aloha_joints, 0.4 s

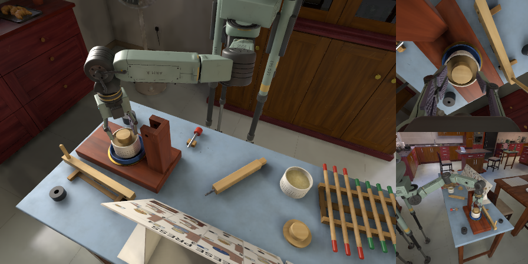R joints -19 109 89 78 72 95 67, 768 -218 946, 0 0 -100, 80 -60 0, 62. Torso joints 618. Base. Camera 1139 199 1518, -62 -25 -75, -41 91 3
[-0.325, 1.898, 1.558, 1.357, 1.253, 1.650, 1.172, 0.52, 0.618, 0.000, 0.000, 0.000]

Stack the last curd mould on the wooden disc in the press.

[-0.482, 1.949, 1.478, 1.559, 1.193, 1.660, 1.083, 0.85, 0.618, 0.000, 0.000, 0.000]
